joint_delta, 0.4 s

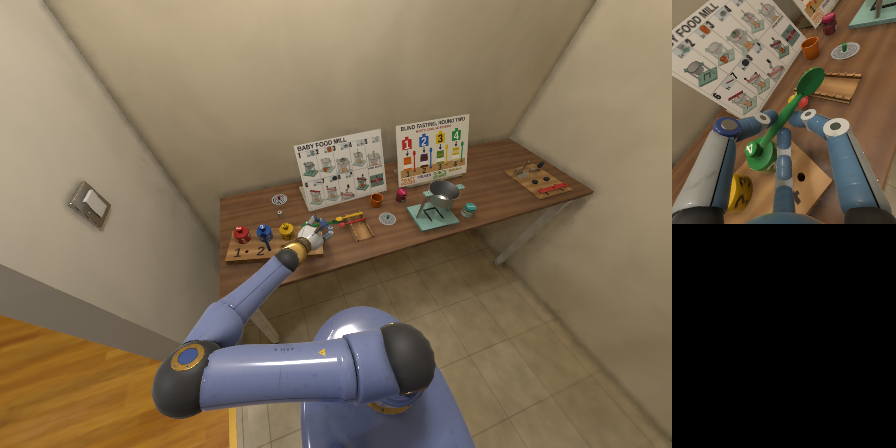R joints -88 78 -66 125 -58 4 -59, 545 47 139, 73 -57 -38, -58 -21 -79, 14, tips 0 -17 147, 12 7 146, -12 7 145. Torso joints 566. Base. Head -14 50. Camera 15 132 786, 62 -16 -77, -24 -97 0

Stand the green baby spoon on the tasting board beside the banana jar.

R512437580472435658336487t500504498i500497499m500497499 B500500500
